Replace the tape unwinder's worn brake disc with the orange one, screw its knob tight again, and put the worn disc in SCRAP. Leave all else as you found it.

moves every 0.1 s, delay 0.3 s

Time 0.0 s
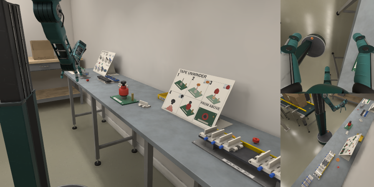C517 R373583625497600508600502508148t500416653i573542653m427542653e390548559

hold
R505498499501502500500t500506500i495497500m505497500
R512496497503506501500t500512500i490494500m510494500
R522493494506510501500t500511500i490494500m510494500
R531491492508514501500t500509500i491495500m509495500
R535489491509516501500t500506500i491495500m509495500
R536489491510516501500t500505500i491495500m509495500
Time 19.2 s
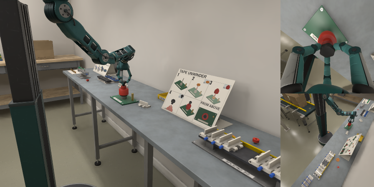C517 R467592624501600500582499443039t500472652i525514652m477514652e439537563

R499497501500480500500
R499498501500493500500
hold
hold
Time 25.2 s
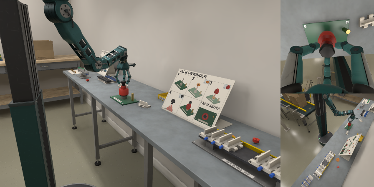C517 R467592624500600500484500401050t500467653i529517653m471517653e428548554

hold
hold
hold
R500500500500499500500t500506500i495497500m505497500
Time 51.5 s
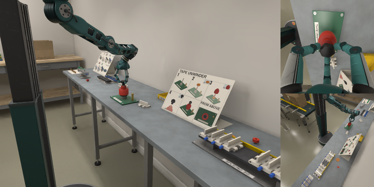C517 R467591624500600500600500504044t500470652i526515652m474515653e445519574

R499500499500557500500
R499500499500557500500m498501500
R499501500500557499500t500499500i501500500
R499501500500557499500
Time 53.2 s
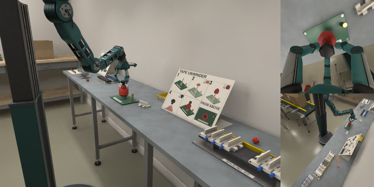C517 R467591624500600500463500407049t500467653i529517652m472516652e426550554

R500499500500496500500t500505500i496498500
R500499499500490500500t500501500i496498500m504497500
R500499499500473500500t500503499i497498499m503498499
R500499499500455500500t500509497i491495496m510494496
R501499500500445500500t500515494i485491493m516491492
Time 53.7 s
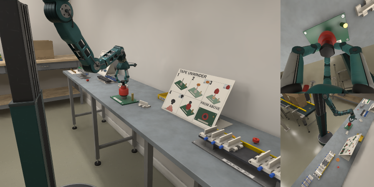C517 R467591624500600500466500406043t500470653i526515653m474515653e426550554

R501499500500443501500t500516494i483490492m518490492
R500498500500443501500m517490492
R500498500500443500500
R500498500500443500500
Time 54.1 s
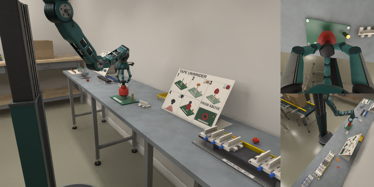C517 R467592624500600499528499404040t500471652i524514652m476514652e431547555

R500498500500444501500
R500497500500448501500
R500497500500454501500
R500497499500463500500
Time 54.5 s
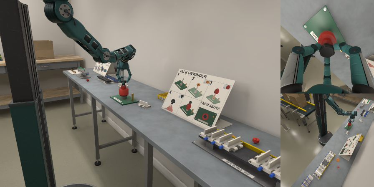C517 R467591624501600500589499454039t500472652i524514652m476514652e440536563

R500497499500479500500
hold
hold
hold
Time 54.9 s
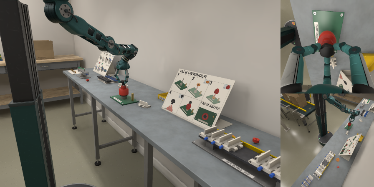C517 R467591624500600500599500512039t500472652i524514652m476514652e445520574

R500499499500501500500t500509497i490494496m510494496
R500500499500503500500t500502500i498499500m502499500
R500500499500505500500t500499500i501500500m499500500
R500500499500509500500t500499500i501501500m499501500
R500501499500523500500t500498499i501501499m498501499
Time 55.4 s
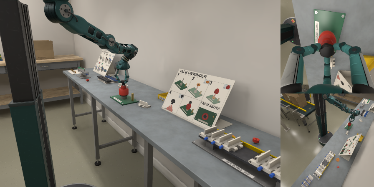C517 R467591624500600500599500514039t500471652i524514652m476514652e446517576

R500501500500538500500t500498500i502501500m498501500
R499501499500548500500t500498500i502501500m498501500
R499500499500553500500t500499500
R499500499500556500500m498501500
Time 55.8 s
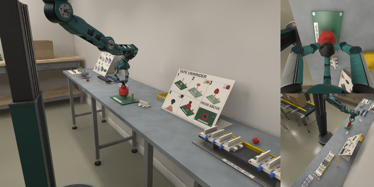C517 R467591624500600500600500497044t500469653i526515652m474515652e445522572

R499500500501557500500
R499500500500557499500i501501500
R499500499500557499500
R499500500500557500500
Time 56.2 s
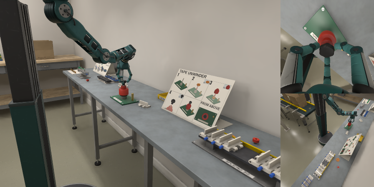C517 R467591624500600499573499431048t500467653i528516652m473516652e438539561

R499501500500557500500
R500500501501543499500
R500500501501521499500
R500500500
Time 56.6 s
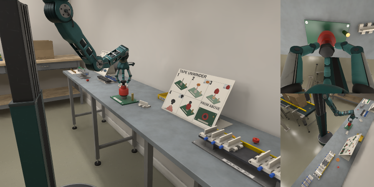C517 R467591624500600499500499400049t500467653i529516652m471516652e429548555

hold
Rt500501500
Rt500505500i496498500m504498500
R499500500499498500500
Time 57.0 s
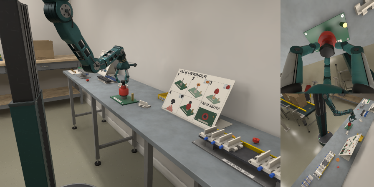C517 R467591624500600501462500408049t500467653i529517652m471516652e426550554

R499500500499496500500t500505500m504498500
R499500500500494500500t500500499i496498500m501500500
R500499499500481500500t500502500i499500500m501499500
R500499499500462501500t500507497i493496497m508495497
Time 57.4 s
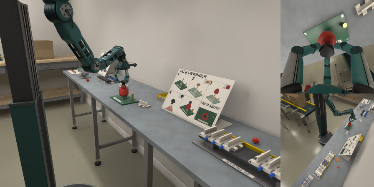C517 R467591624500600500463500407044t500470653i526515652m473515652e426550554

R500499499500448501500t500514495i486492494m515492494
R500500500500443501500t500517494i483490492m518490492
R500499500500442500500
R500498500500443500500t500516494
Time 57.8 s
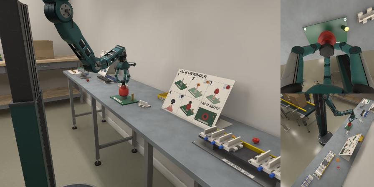C517 R467591624500600499490499400042t500470653i525514652m475514652e428549554

R500498500500443501500
R500498500500443501500
R500498499500447501500
R500498500500452500500
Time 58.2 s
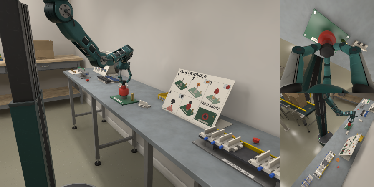C517 R467591624501600499565499424039t500472652i524514652m476514652e437541560

R500499500500458500500
R499499500500473501500
R499499499500489501500
hold
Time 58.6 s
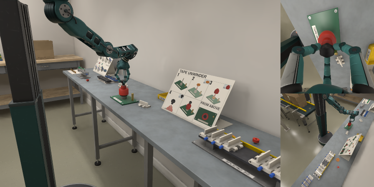C517 R467591624500600500599499489039t500472652i524514652m476514652e444526571

hold
R500497500500508500500
R500495500500516500500
R500492499500520500500
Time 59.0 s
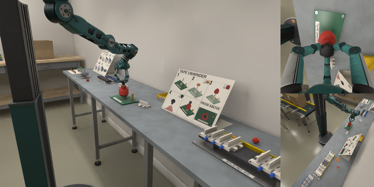C517 R467591624500600500599500514039t500472652i524514651m476514652e446518575

R499490499500520500500
R499488500500518500500
R500488500500516500500
R501486500500516500500i485490493m516490492
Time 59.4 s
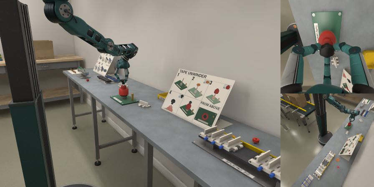C517 R467589624500600500600500496039t500472652i524514652m476514652e444524572

R502485497500518500500i485490493m516489492
R505487488500519500500i485490493m516489493
R510492476500519500500i485490493m515489493
R515497466500519500500i485489493m515489493
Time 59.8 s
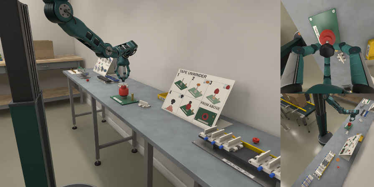C517 R467584624500600500596500472039t500472652i524514652m476514652e443530568

R518499460500519500500i485489493m515489493
R519500458500519500500i485489493m515489493
R519500458500519500500i485489493m515489493
R519500459499519500500i485489493m515489493
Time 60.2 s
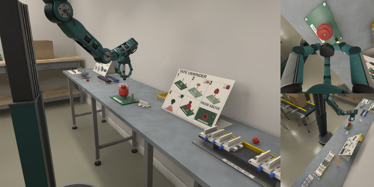C517 R471580616500600500585500447039t500472652i524514652m476514652e442538559

R518500459499519500500i485489493m515489493
R518500459499520500500i485489493m515489493
R519500458500520500500i485489493m515489493
R519500458500519500500i485489493m515489493
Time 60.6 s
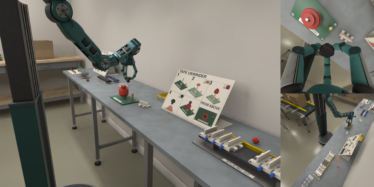C517 R478580599500600500567500426039t500472652i524514652m476514652e442545547

R519500458499519500500i485489493m515489493
R519500459499519500500i485489493m515489493
R518503459499519499500i485489493m515489493
R517514462500518499500i485489493m515489493
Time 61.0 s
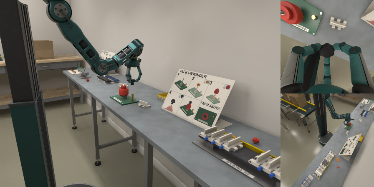C517 R486580581500600500544501410039t500472652i524514652m476514652e441550537

R514528467500516500500i485489493m515489493
R509542479500510500500i485489493m515488493
R504551490i485489493m515488493
R501556498499501499500i485489493m515488493
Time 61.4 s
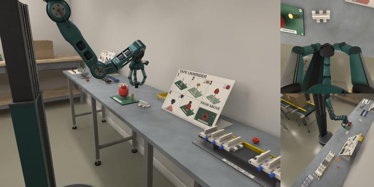C517 R494582565500600500518500402039t500472652i524514652m476514652e440552528

R500555500i485489493m515488493
R499550501i485489493m515488493
R500542501i486489493m515488493
R500530500i486488493m515488493
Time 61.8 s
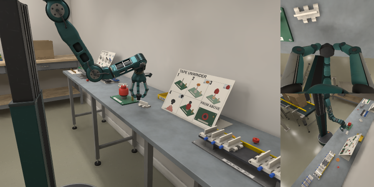C517 R496602559499600500509500400039t500472652i524514652m476514652e436555524

R500519500i486488493m515488493
R500509500i486488493m515488493
Ri486488493m515488493
Ri486488493m515488492
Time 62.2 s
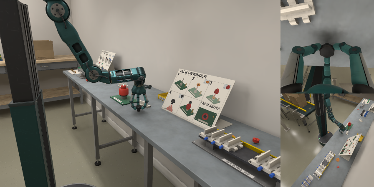C517 R496619559500600499509499400039t500472652i524514652m476514652e435556524

Ri486488493m515488492
Rt500512496i489491495m511491495
Rt500504499i496497499m504497499
R500501500500501500500t500499500i501500500m500500501
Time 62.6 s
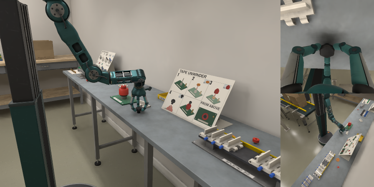C517 R496621559500600500509500400039t500472652i524514651m476514652e435556524

R500501500500502500500t500499500i501501500m499501500
R500498501500502501500t500498500i502501500m499501500
R500487501t500498500i502501500m498501500
R500474500t500495500i504502500m496503500
R499463500
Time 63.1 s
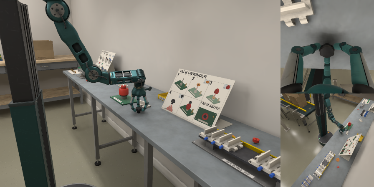C517 R496621559500600500507500400043t500470653i525515652m475515652e434556524

R499456500
R499453501i502501501m498501500
R499453504
R495456512
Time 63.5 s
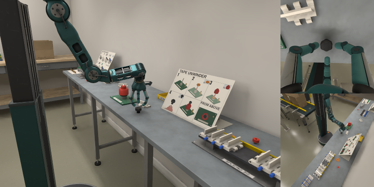C517 R496610559500600500507500400052t500465653i529517652m471517652e434556524

R491460522500498500500
R485470534500497500500
R480481544500496500500
R477492550500496501500
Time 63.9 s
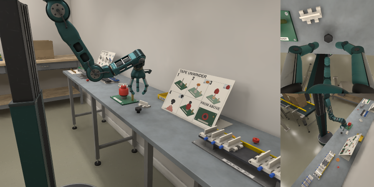C517 R495591562500600500507500400054t500464653i531518653m470518652e436555525

R477497552500496501500
R477500553500496500500
R477500553500496500500
R476500552501496500500
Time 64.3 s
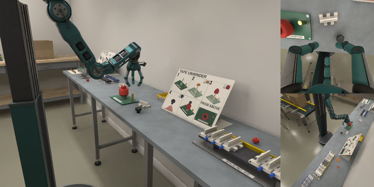C517 R487584580500600500512500401054t500464653i531518653m469518652e436554533

R476500552501496500500
R476501552501496500500
R478501550501496500500
R481509542501497500500
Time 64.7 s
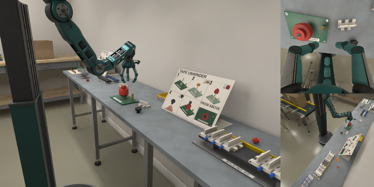C517 R477584602500600499518499402054t500464653i531518653m469518652e434551543

R485519532500497500500
R492532518
R498538506
R500534499
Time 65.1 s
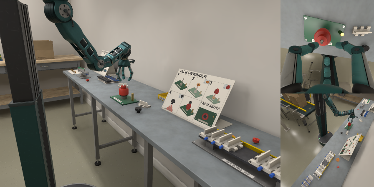C517 R468587621500600499523499403054t500464653i531518653m469518652e433547554

R500523498
R500511499
R500504500
hold
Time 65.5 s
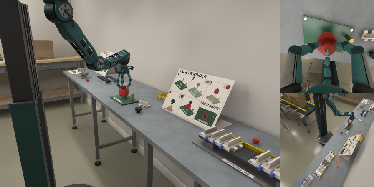C517 R467600624500600499524499403054t500464653i531518653m469518652e431547555

hold
hold
hold
Rt500506500i494497500m505497500
Rt500512500i490494500m510494500
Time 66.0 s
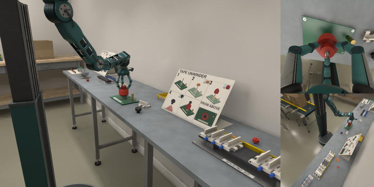C517 R467602624500600499524499403054t500464653i531518653m469518652e431547555

Rt500504499i495497498m505497499
Rt500512496i485491494m515492494
Rt500501500i499499500m503499500
Rt500507498i492495497m507496497
Rt500515494i482489491m518490492
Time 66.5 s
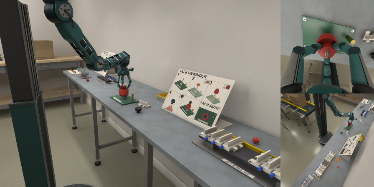C517 R467602624500600499524499403039t500472652i524514652m476514652e431547555

Rt500518493i479488489m520488490
R500494500t500517493
R500483500i481489490m518489491
R500471500
R500463500t500518493i480488490m519489490
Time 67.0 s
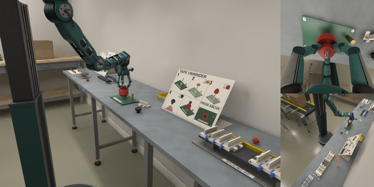C517 R467602624500600499524499403034t500474652i522513651m479512651e431547555

R500460500t500520491i477486487m522487487
R500460500t500522489i474485485m525486485
R501461496500501500500t500523489i473484484m526485484
R502463490500502500500
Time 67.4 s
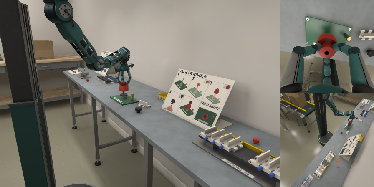C517 R467592624500600500524500403034t500474652i522512651m479512651e431546555

R504471478500504500500i474484484
R506484463500507500500
R508495450500510501500
R509499445499511501500
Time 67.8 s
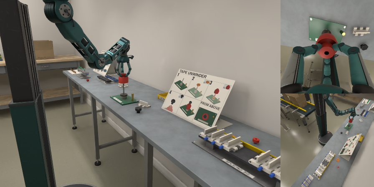C517 R467577622500600500523500403033t500474652i521512651m479512651e433544557

R509500445499511500500
R509502445499511500500
R508510448499510500500
R508522454499509500500
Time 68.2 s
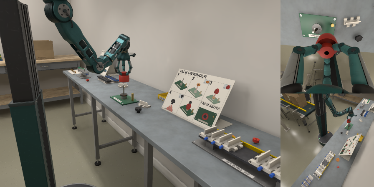C517 R470572605500600500510501401033t500474652i521512651m479512651e433550547

R506536465499507500500
R504546480
R501553491
R500555498500500500500
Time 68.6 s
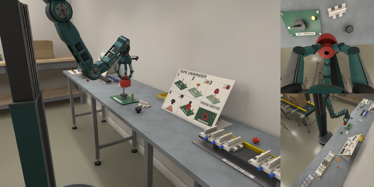C517 R474577583500600500496500400033t500474652i521512651m479512651e428556534

R500552500
R500545500
R500534500
R499524500
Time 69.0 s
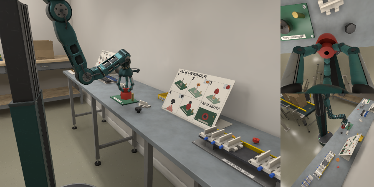C517 R475597578500600500493500400033t500474652i521512651m479512651e421560527

R500513500
R500505500
R500501500
Rt500523489i474484484m525484485
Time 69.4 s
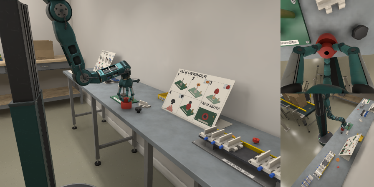C517 R475613578500600500493500400033t500474652i521512651m479512651e418561526

hold
R500501500500501500500t500512496i486491494m513492494
Rt500499500i499500500m501500500
R500501500500502500500i501500500m499500500
Rt500499500i501501500m499501500
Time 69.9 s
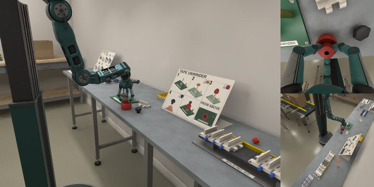C517 R475614578500600500493500400033t500474652i521512651m479512651e418561525

R500495501499502500500t500499500i501501500m499501500
R500483500t500498500i502501500m498501500
R500470500t500491500i509505500m492505500
R500460500t500486500i513508500m487508500
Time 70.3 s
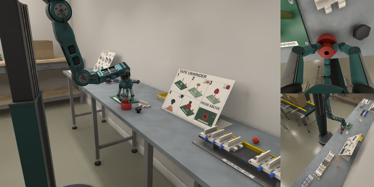C517 R475614578500600500491500400038t500471652i523513652m477513651e417561525

R499456503t500489500m488507501
R499455508500499501500
R497460518500497501500
R496468531500495500500
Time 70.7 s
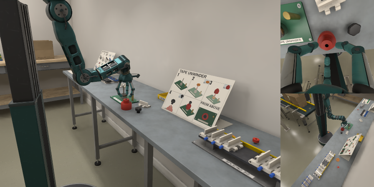C517 R475601578501600500490500401059t500461652i533519652m468518652e418561526

R493479542500493500500
R492490550500492501500
R491497553500491501500
R491500554500491500500
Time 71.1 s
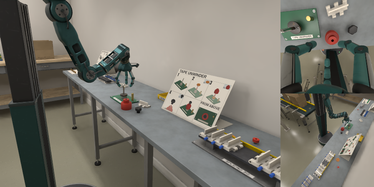C517 R473586587501600500495500400068t500458652i537521652m463521652e424558532

R491501553500492500500
R492502550501492500500
R493510541501494500500
R495525527501496500500
